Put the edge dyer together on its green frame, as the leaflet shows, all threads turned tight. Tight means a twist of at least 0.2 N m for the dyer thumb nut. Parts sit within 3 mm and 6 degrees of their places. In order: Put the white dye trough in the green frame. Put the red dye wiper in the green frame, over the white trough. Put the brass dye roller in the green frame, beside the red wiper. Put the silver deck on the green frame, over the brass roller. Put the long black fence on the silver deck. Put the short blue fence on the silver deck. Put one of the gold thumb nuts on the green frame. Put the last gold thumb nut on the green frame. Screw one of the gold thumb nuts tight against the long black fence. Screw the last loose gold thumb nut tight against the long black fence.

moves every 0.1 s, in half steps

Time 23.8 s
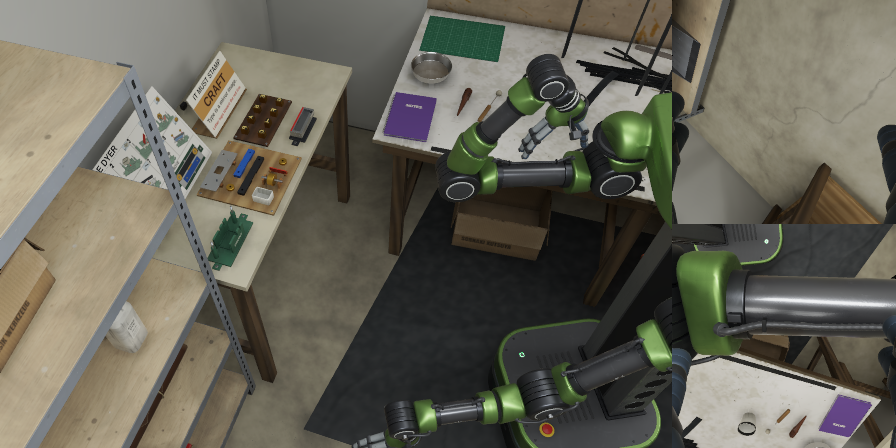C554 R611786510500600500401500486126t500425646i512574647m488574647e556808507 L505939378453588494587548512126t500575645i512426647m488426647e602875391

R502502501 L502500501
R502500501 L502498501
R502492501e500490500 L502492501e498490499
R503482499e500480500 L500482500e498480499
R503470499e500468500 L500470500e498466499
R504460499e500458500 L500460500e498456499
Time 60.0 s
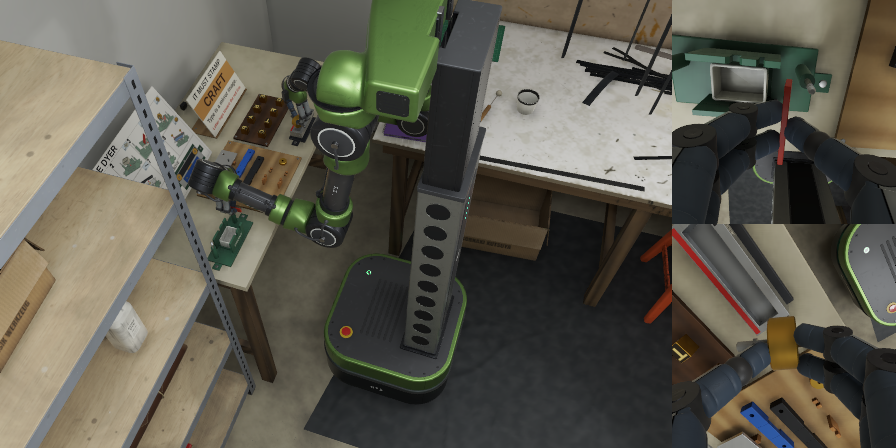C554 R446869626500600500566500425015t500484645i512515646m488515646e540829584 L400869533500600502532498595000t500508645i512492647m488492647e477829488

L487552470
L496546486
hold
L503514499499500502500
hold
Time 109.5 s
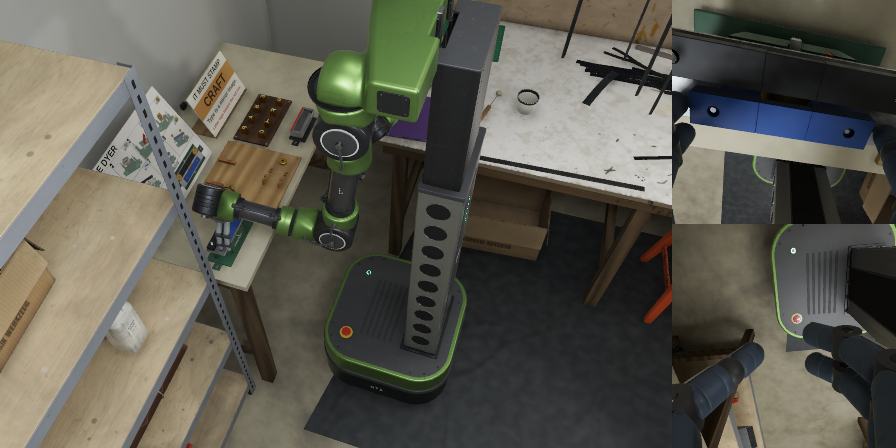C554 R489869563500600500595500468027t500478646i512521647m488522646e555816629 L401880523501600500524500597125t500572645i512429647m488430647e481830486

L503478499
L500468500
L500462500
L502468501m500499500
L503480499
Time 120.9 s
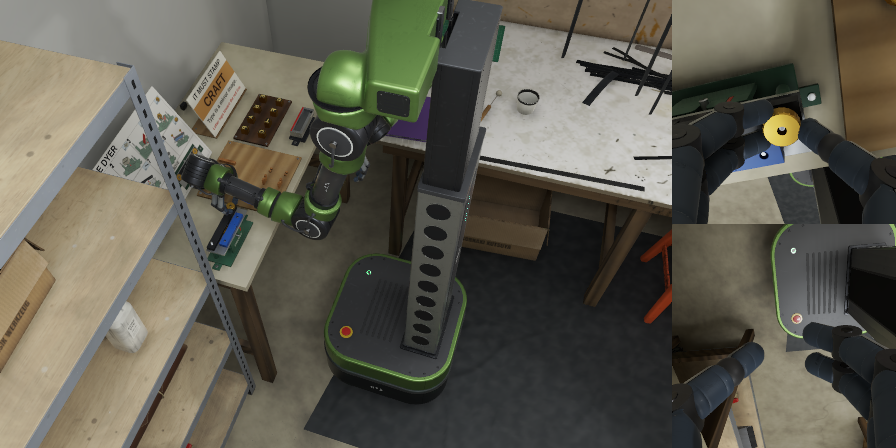C554 R489869563500600500595500468027t500478646i512521647m488522646e555816629 L398876542500600500566500575016t500517645i512484646m488485646e468827493

hold
L502500501501518498500
hold
hold
hold
Lt500493498i500506498m500506498
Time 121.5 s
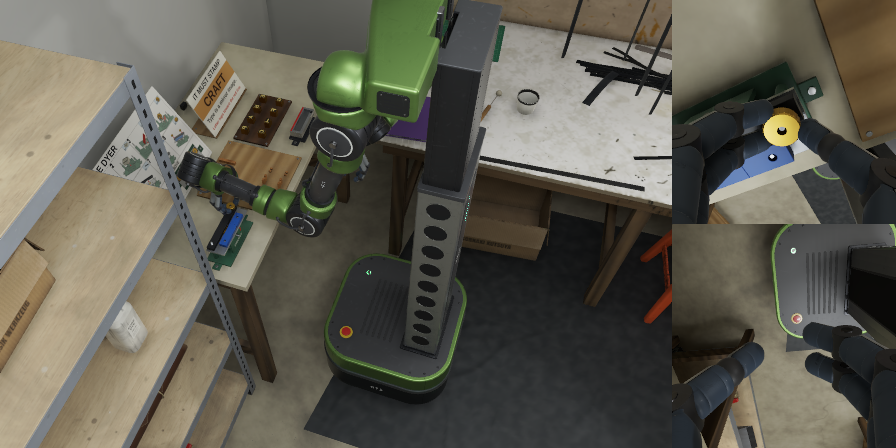C554 R489869563500600500595500468027t500478646i512521647m488522646e555816629 L398876542501600500576499565016t500518645i512484646m488484646e465826495

Lt500499500i500501500m500501500
Lt500502500i500499500m500499500
Lt500503500i500497500m500498500
L503502499t500504500i500497500m500497500
Lt500505500i500495500m500494500
Lt500503500m500494500
Lt500502500m500496500
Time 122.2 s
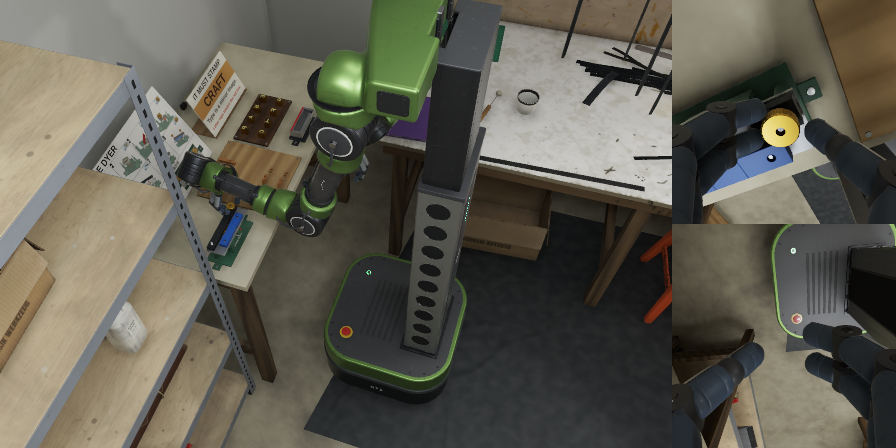C554 R489869564500600500595500468027t500478646i512521647m488522646e555816629 L398876542501600500576499565026t500523645i512479646m488479647e465826495

L503500499i500498500
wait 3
L503492499501498503500
L503482499504496506500t500501500
L503472497506492508500
L503466497506492508500
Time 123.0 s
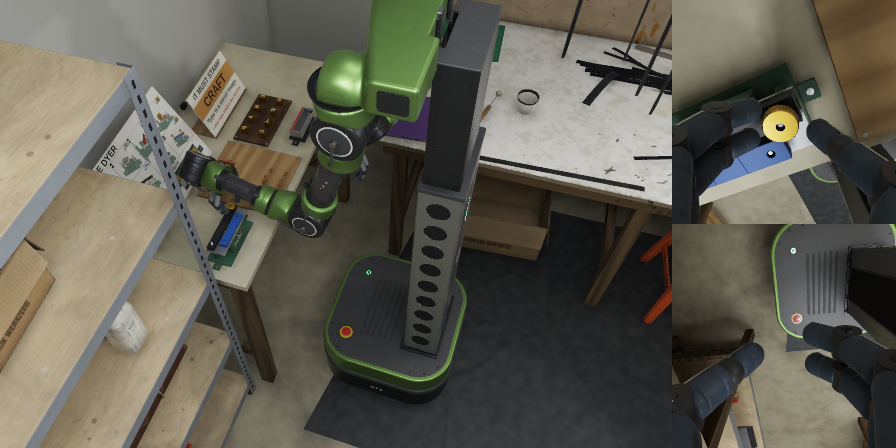C554 R489869564500600500595500468027t500478646i512521647m488522646e555816629 L398874542499600501575500567030t500524645i512477647m488476647e466826494

L503470497504494508500
L503482499502496505500
hold
hold
hold
L499492508t500498500i500502500m500502500
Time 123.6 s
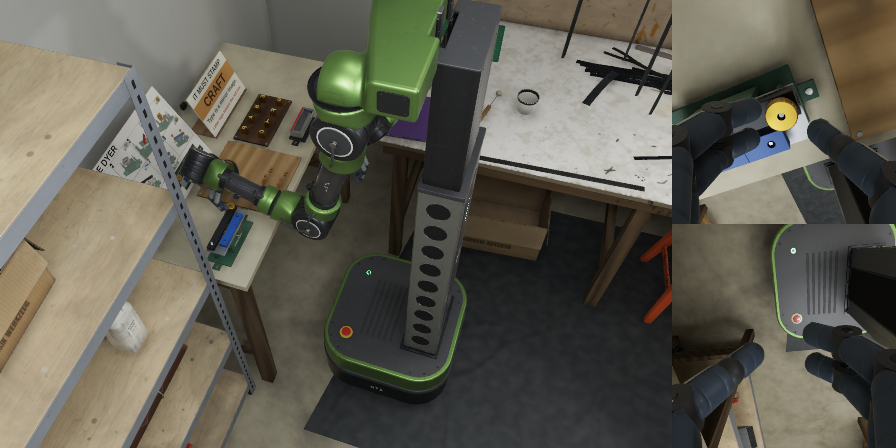C554 R489869564500600500595500468027t500478646i512521647m488522646e555816629 L398870542495600503572501569031t500525645i512477647m488476647e468827493

L497486520500498500500t500497499i500503499m500503499
L491500550499498497500t500498500i500502500m500502500
L485522579498496495500t500496499i500503499m500504499
L480544603498496495500t500500501i500500501m500500501
L478552615498494495500t500497499i500503499m500503499
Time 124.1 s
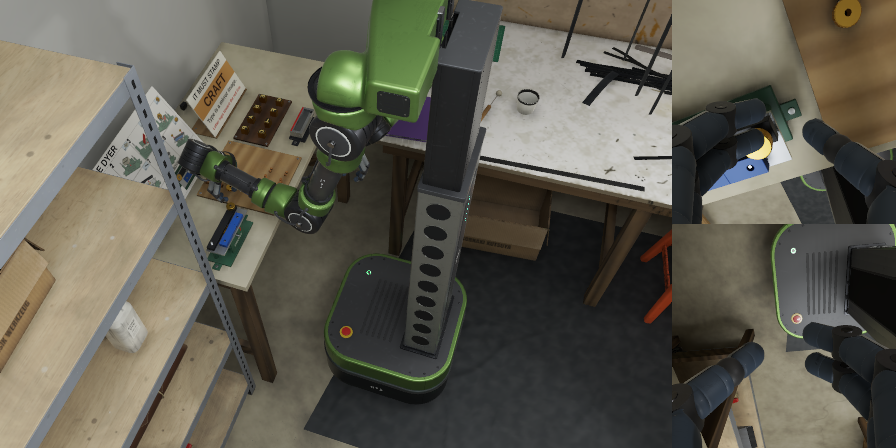C554 R489869563500600500595500468027t500478646i512521647m488522646e555816629 L396872552497600502571500570024t500521645i512479646m488480646e463825498

L478556615498494495500t500501501i500499501m500499501
L479552612m500499500
L485546590499496497500t500502501
L490536564
L495524537500498500500
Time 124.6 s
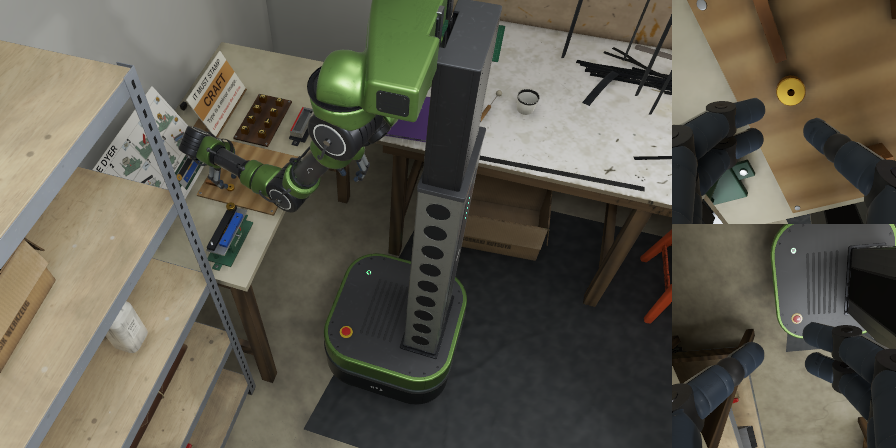C554 R489869564500600500595500468027t500478646i512521647m488522646e555816629 L392882573500600500569500573026t500522645i512479647m488479647e452818510

hold
hold
hold
hold
L503512497
L503524497500502500500
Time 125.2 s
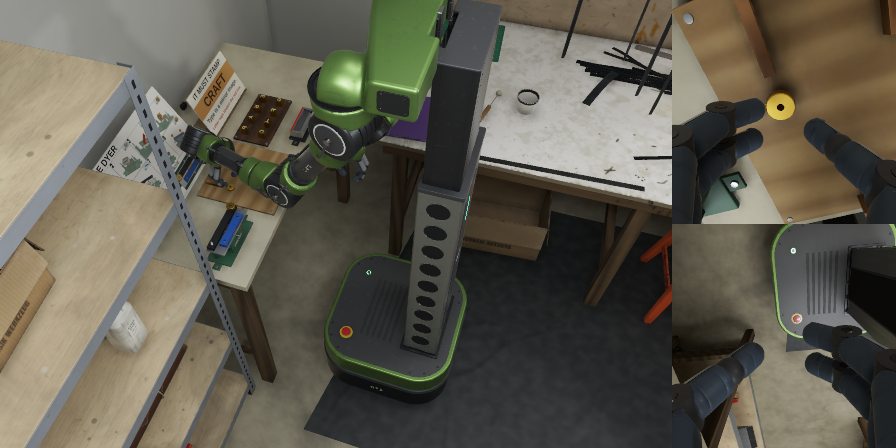C554 R489869564500600500595500468027t500478646i512521647m488522646e555816629 L392884575500600500568500573027t500523646i512479647m488478647e451817512

L504538495
L501544496
L501546496
L501540496
L503526497
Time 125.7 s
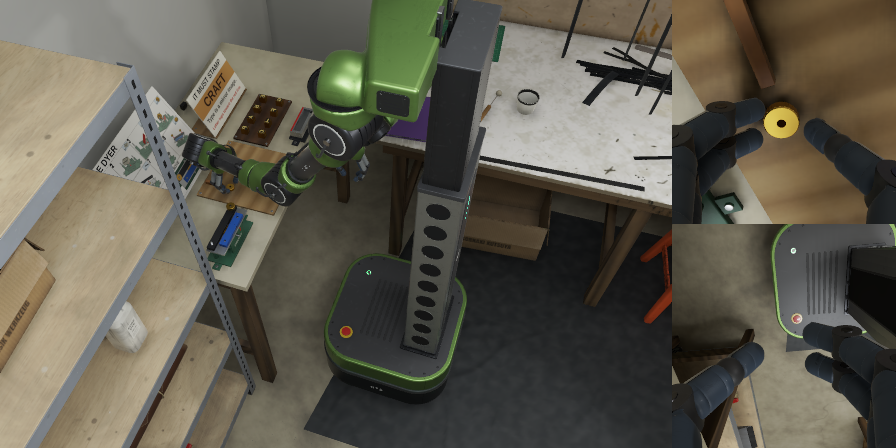C554 R489869564500600500595500468027t500478646i512521647m488522646e555816629 L392892575500600500569500572027t500523646i512479647m488478647e449816513

hold
hold
hold
Lt500496500i500505500m500504500
Lt500495500m500505500
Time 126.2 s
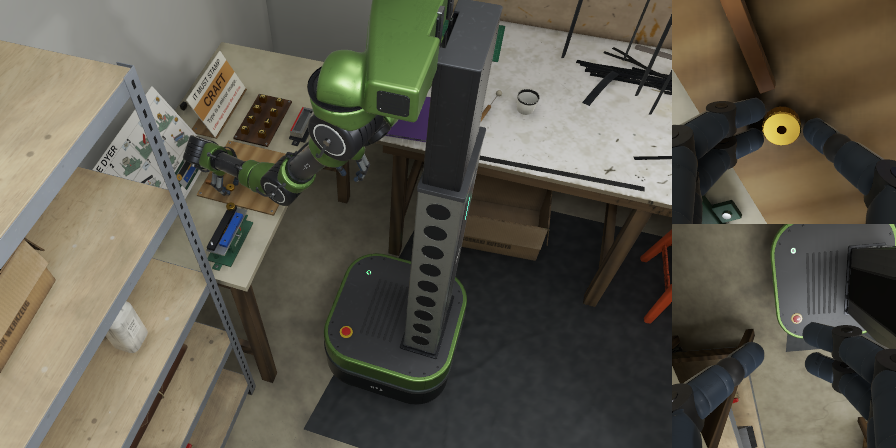C554 R489869564500600500595500468027t500478646i512521647m488522646e555816629 L392893575500600500569500572026t500522646i512479647m488479647e449816513

Lt500495500i500506500m500505500
L503502499t500495500i500506500m500505500
Lt500500499i500501500m500505500
Lt500496499i500504499m500503499
Lt500490496i500508497m500506497
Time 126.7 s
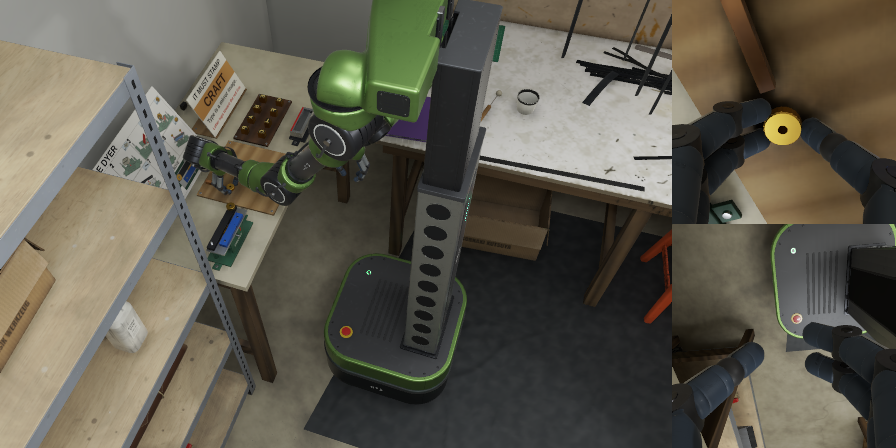C554 R489869564500600500595500468027t500478646i512521647m488522646e555816629 L392893575500600500569500572019t500520646i512483647m488484647e449815513

Lt500484494i500511496m500509496
Lt500484494i500512496m500511496
Li500512496
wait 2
R503498499 L503498497
R503488499e510490489 L503490497e485476507
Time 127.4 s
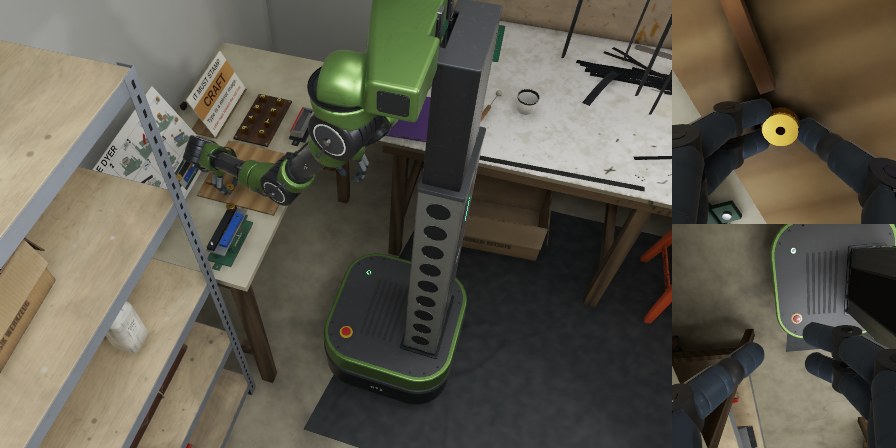C554 R489869564500600500595500468027t500478646i512521647m488522646e555816629 L391893575500600500569500572016t500517645i512483647m488484646e449816513

R503474499e510476489 L503474497e485462507
R503458497e508460488 L503456499e485446507
R503444497e508452488 L503440499e487438506
R503436497e508448488 L504432499e489436507
R503438497e508446488 L503434499e487434506
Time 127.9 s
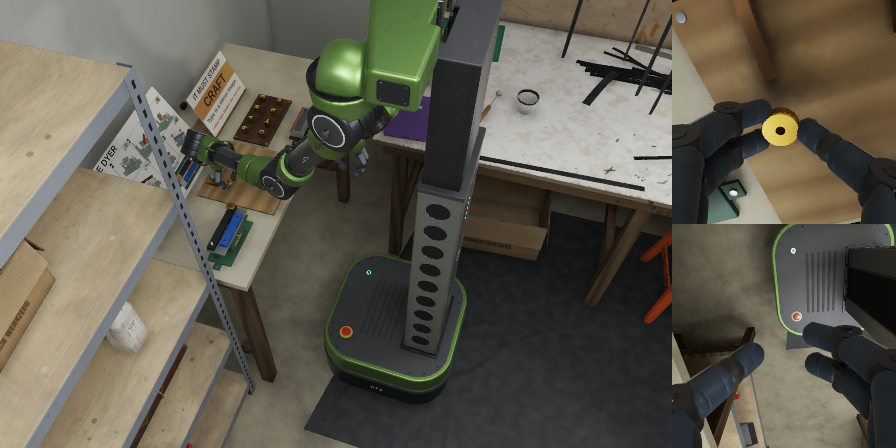C554 R488860564500600500595500468027t500478646i512521647m488522646e555809629 L392885575500600500569500572016t500517645i512483647m488484646e449808513

R505438498e508446488 L503436499e487434508
R503444497e508446488 L503442499e485432507
R503442497e508446488 L503440499e487432508
R503444497e511446487 L503442497e487432508
R503444497e511446487 L503442497e485432507
